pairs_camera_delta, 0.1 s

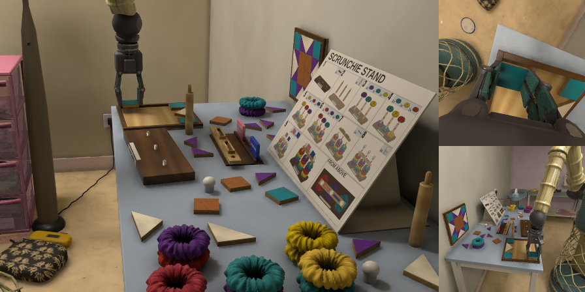R -280 -150 1554, -3 93 36, 96 -7 27, 49. Base. Camera 474, 3 -93 -36

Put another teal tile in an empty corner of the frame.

position x=-1 y=+6 z=+3 rotation rx=-0.4 ry=+0.1 rz=-0.3 grip=-4
